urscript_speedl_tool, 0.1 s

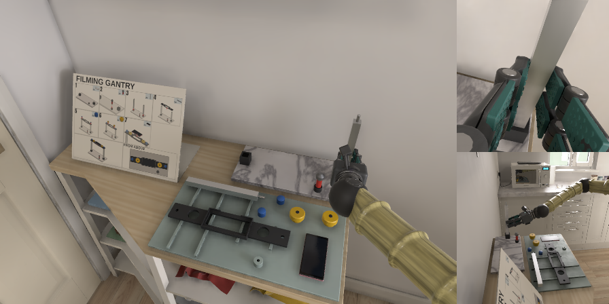R 311 638 684, 30 31 90, 95 0 -32, 19. Camera 765, -3 66 75, 100 5 0

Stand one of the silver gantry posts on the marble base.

speedl(in_tool([0.000, 0.000, 0.000, 0.00, 0.00, 0.00]), a=5)
rq_move(179)
